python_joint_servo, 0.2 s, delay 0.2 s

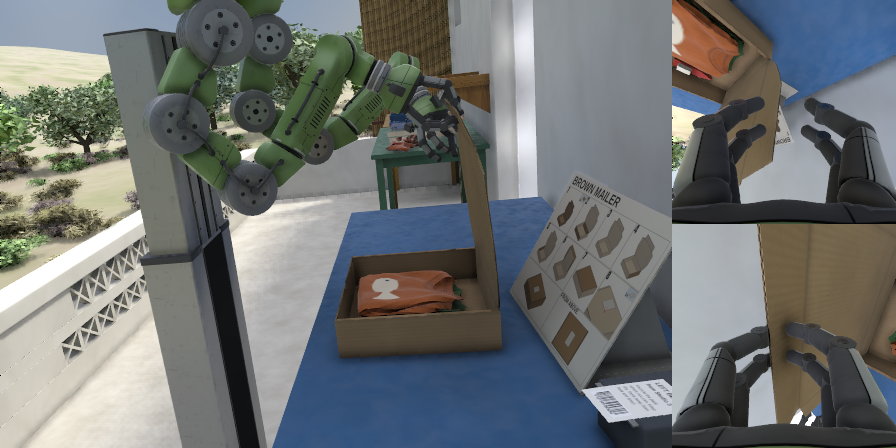R joints -33 -34 60 114 118 107 -14, 490 -73 425, 85 -1 -53, -53 0 -85, 3, tips 19 -9 144, 18 9 143, -18 10 143, -18 -9 144. L joints 24 -20 61 86 89 -141 -88, 499 236 307, 40 -41 -82, 71 70 0, 44, tips 18 30 147, 18 -30 146, -18 -30 146, -18 30 146. Torso joints 833. Base. Camera 397 -1215 544, -14 95 -26, 99 11 -12
right.servo_j([-0.570, -0.590, 1.051, 1.996, 2.065, 1.864, -0.242])
right.gripper.move(0.003)
right.move_thumb(0.019, -0.009, 0.144)
right.move_index(0.018, 0.009, 0.143)
right.move_middle(-0.018, 0.010, 0.143)
right.move_ring(-0.018, -0.009, 0.144)
left.servo_j([0.419, -0.343, 1.062, 1.494, 1.559, -2.455, -1.536])
left.gripper.move(0.044)
left.move_thumb(0.018, 0.030, 0.147)
left.move_index(0.018, -0.030, 0.146)
left.move_middle(-0.018, -0.030, 0.146)
left.move_ring(-0.018, 0.030, 0.146)
torso.move(0.833)
base.move(0.000, 0.000, 0.000)

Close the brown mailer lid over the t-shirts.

right.servo_j([-0.677, -0.659, 0.719, 2.205, 2.027, 1.377, 0.170])
right.gripper.move(0.000)
right.move_thumb(0.019, 0.002, 0.138)
right.move_index(0.018, -0.009, 0.134)
right.move_middle(-0.018, -0.009, 0.135)
right.move_ring(-0.018, 0.015, 0.128)
left.servo_j([0.419, -0.344, 1.061, 1.496, 1.558, -2.454, -1.538])
left.gripper.move(0.043)
left.move_index(0.018, -0.029, 0.146)
left.move_middle(-0.018, -0.029, 0.146)
left.move_ring(-0.018, 0.029, 0.146)
